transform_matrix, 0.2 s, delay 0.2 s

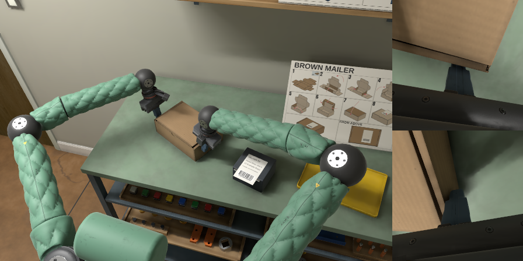R 695 -7 985, 9 18 -98, -42 -89 -20, 0. L 815 247 982, -7 -18 -98, -91 42 -1, 0. Base. Camera -196 -347 2100, 64 26 -73, 31 -95 -7
right matrix: 0.904 -0.420 0.085 0.695 -0.428 -0.885 0.181 -0.007 -0.001 -0.200 -0.980 0.985; gripper: 0.000
left matrix: -0.417 -0.906 -0.068 0.815 -0.889 0.422 -0.176 0.247 0.188 -0.013 -0.982 0.982; gripper: 0.000
base: 0.000 0.000 0.000

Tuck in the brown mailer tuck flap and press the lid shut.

right matrix: 0.903 -0.419 0.091 0.691 -0.429 -0.884 0.187 -0.014 0.002 -0.208 -0.978 0.991; gripper: 0.005
left matrix: -0.417 -0.906 -0.073 0.818 -0.887 0.424 -0.183 0.253 0.197 -0.012 -0.980 0.984
